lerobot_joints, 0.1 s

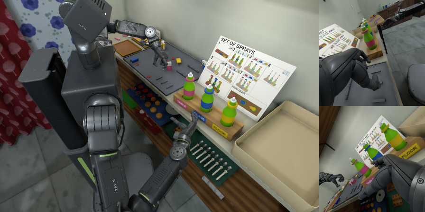R joints -8 48 -21 127 119 -22 11, 375 -72 937, -14 99 0, 99 14 0, 81, tips 13 -10 103, 18 89 104, 3 90 105, -11 90 102, -24 88 86. L joints 65 99 -75 121 130 -54 -39, 351 310 948, -19 -28 -94, -65 75 -9, 24, tips 13 -14 91, 13 -65 91, 5 -36 62, -8 -33 55, -18 -33 50. Torso joints 680. Base. Camera 181 -604 1569, 12 69 -71, 98 -21 -4
{"right_j1.pos": -8.3, "right_j2.pos": 48.3, "right_j3.pos": -21.1, "right_j4.pos": 126.7, "right_j5.pos": 119.3, "right_j6.pos": -21.7, "right_j7.pos": 11.3, "right_grip.pos": 100, "right_thumb_x.pos": 12.6, "right_thumb_y.pos": -10.4, "right_thumb_z.pos": 103.3, "right_index_x.pos": 17.7, "right_index_y.pos": 89.0, "right_index_z.pos": 104.3, "right_middle_x.pos": 3.3, "right_middle_y.pos": 89.6, "right_middle_z.pos": 105.3, "right_ring_x.pos": -10.5, "right_ring_y.pos": 89.9, "right_ring_z.pos": 102.2, "right_little_x.pos": -23.6, "right_little_y.pos": 87.9, "right_little_z.pos": 85.8, "left_j1.pos": 64.7, "left_j2.pos": 99.4, "left_j3.pos": -74.8, "left_j4.pos": 120.5, "left_j5.pos": 130.1, "left_j6.pos": -53.7, "left_j7.pos": -39.0, "left_grip.pos": 30, "left_thumb_x.pos": 13.3, "left_thumb_y.pos": -13.8, "left_thumb_z.pos": 90.8, "left_index_x.pos": 13.3, "left_index_y.pos": -64.7, "left_index_z.pos": 91.3, "left_middle_x.pos": 5.5, "left_middle_y.pos": -36.3, "left_middle_z.pos": 62.0, "left_ring_x.pos": -8.1, "left_ring_y.pos": -33.4, "left_ring_z.pos": 55.3, "left_little_x.pos": -18.1, "left_little_y.pos": -32.7, "left_little_z.pos": 49.8, "t1.pos": 680.0, "forward.pos": 0.0, "left.pos": 0.0, "turn_left.pos": 0.0}

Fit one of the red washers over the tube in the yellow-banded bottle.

{"right_j1.pos": -8.4, "right_j2.pos": 48.1, "right_j3.pos": -21.1, "right_j4.pos": 126.5, "right_j5.pos": 119.3, "right_j6.pos": -21.9, "right_j7.pos": 11.0, "right_grip.pos": 100, "right_thumb_x.pos": 12.5, "right_thumb_y.pos": -10.3, "right_thumb_z.pos": 103.3, "right_index_x.pos": 17.8, "right_index_y.pos": 89.0, "right_index_z.pos": 104.3, "right_middle_x.pos": 3.3, "right_middle_y.pos": 89.6, "right_middle_z.pos": 105.3, "right_ring_x.pos": -10.6, "right_ring_y.pos": 89.9, "right_ring_z.pos": 102.2, "right_little_x.pos": -23.7, "right_little_y.pos": 87.8, "right_little_z.pos": 85.8, "left_j1.pos": 66.1, "left_j2.pos": 105.7, "left_j3.pos": -82.7, "left_j4.pos": 120.7, "left_j5.pos": 126.1, "left_j6.pos": -52.5, "left_j7.pos": -54.7, "left_grip.pos": 30, "left_thumb_x.pos": 12.8, "left_thumb_y.pos": -14.0, "left_thumb_z.pos": 91.0, "left_index_x.pos": 13.3, "left_index_y.pos": -64.7, "left_index_z.pos": 91.3, "left_middle_x.pos": 5.5, "left_middle_y.pos": -36.3, "left_middle_z.pos": 62.1, "left_ring_x.pos": -8.1, "left_ring_y.pos": -33.3, "left_ring_z.pos": 55.6, "left_little_x.pos": -17.7, "left_little_y.pos": -32.8, "left_little_z.pos": 49.6, "t1.pos": 681.2, "forward.pos": 0.0, "left.pos": 0.0, "turn_left.pos": 0.0}
